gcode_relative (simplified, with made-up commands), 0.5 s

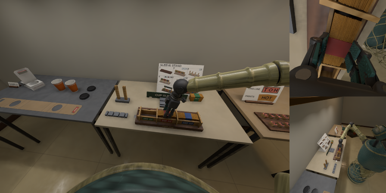R 589 -112 905, 0 18 -98, -100 4 1, 48. Base. Camera 134 7 1443, 75 7 -66, 9 -100 0

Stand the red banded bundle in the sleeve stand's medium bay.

G91 G1 X0.3 Y0.1 Z-2.5 A0.2 B0.5 C0.0 S61.8
